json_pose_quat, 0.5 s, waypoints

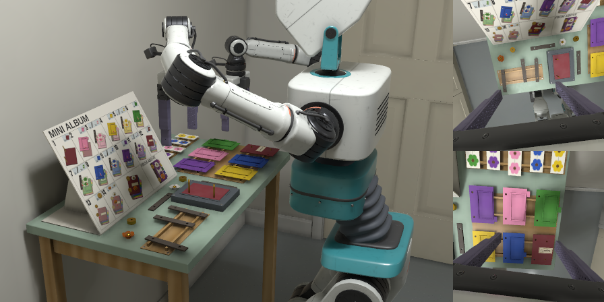R 465 -326 115, 0 0 -100, -8 -100 0, 128. L 402 183 248, 0 0 -100, 0 -100 0, 128. Base. Camera -258 1390 728, 38 -85 -36, -91 -40 0
{"right": {"position": [0.465, -0.326, 0.115], "rotation": [0.002, 0.999, -0.042, 0.000], "gripper": 0.128}, "left": {"position": [0.402, 0.183, 0.248], "rotation": [0.001, 1.000, 0.001, 0.000], "gripper": 0.128}, "base": [0.000, 0.000, 0.000]}

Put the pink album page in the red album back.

{"right": {"position": [0.463, -0.326, 0.116], "rotation": [0.002, 0.999, -0.042, 0.002]}, "left": {"position": [0.401, 0.182, 0.248]}, "base": [0.055, 0.003, 0.090]}
